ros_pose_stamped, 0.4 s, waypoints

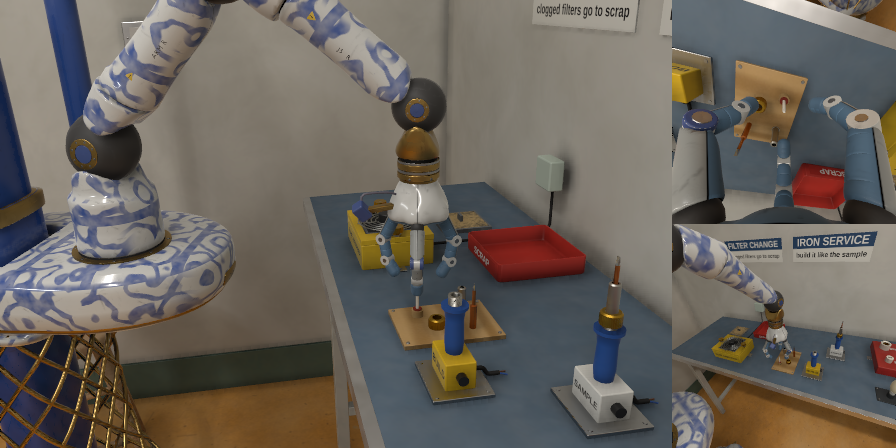R 551 -41 79, -1 0 -100, 0 100 0, 65, tips 0 -41 147, 35 20 147, -35 20 147. Base. Camera 567 -866 474, -15 92 -35, 99 15 -5
pose: {position: {x: 0.5506, y: -0.0410, z: 0.0790}, orientation: {x: -0.001, y: -1.000, z: 0.002, w: 0.003}}
gripper: {position: 0.0650}
thumb: {thumb_x: 0.0000, thumb_y: -0.0410, thumb_z: 0.1467}
index: {index_x: 0.0350, index_y: 0.0199, index_z: 0.1467}
middle: {middle_x: -0.0349, middle_y: 0.0200, middle_z: 0.1467}
base: {forward: 0.0000, left: 0.0000, turn_left: 0.000}

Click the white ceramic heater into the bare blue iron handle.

pose: {position: {x: 0.5506, y: -0.0410, z: 0.0690}, orientation: {x: -0.001, y: -1.000, z: 0.000, w: -0.001}}
gripper: {position: 0.0627}
thumb: {thumb_x: 0.0000, thumb_y: -0.0390, thumb_z: 0.1467}
index: {index_x: 0.0340, index_y: 0.0199, index_z: 0.1467}
middle: {middle_x: -0.0339, middle_y: 0.0200, middle_z: 0.1467}
base: {forward: 0.0002, left: -0.0001, turn_left: 0.000}
